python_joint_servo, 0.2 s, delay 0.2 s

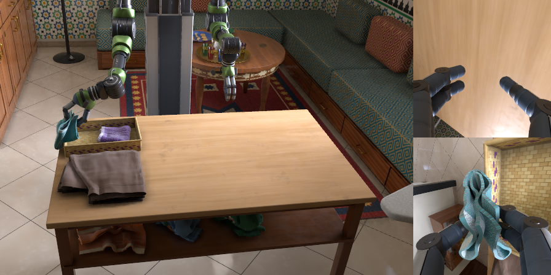R joints 10 14 59 -79 -72 -78, 532 -485 113, 2 -57 -82, -8 82 -57, 11, tips 0 -13 145, 12 15 146, -12 14 146. L joints -2 -13 109 0 -106 1, 429 211 142, 50 -1 -87, -87 1 -50, 47, tips 0 33 146, 12 -31 147, -12 -32 147. Torso joints 778. Base. Camera 2204 -292 1036, -83 19 -52, 19 98 5
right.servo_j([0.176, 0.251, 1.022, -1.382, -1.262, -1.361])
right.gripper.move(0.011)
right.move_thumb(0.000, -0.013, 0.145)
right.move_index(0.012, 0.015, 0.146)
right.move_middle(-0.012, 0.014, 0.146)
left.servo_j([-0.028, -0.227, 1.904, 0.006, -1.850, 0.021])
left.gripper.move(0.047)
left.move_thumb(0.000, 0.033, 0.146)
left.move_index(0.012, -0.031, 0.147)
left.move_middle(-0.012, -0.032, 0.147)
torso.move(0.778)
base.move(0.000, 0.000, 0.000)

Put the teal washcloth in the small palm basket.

right.servo_j([0.132, 0.245, 0.995, -1.416, -1.297, -1.325])
right.gripper.move(0.000)
right.move_thumb(0.000, -0.011, 0.144)
right.move_index(0.012, 0.013, 0.146)
right.move_middle(-0.012, 0.012, 0.145)
left.gripper.move(0.048)
